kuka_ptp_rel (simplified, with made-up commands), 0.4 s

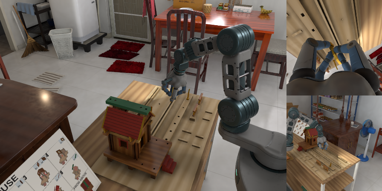R joints 15 20 9 120 -1 38 39, 537 -259 162, 20 -12 -97, 27 -95 17, 40, tips 0 -29 157, 11 0 150, 0 30 158, -11 0 149. Torso joints 581. Base. Camera 290 747 870, 31 -76 -57, -93 -37 -2

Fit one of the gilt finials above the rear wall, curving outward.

PTP_REL {A1 -5.54, A2 -5.48, A3 -6.25, A4 -6.18, A5 -0.47, A6 9.84, A7 -6.05}
GRIP(39.5)
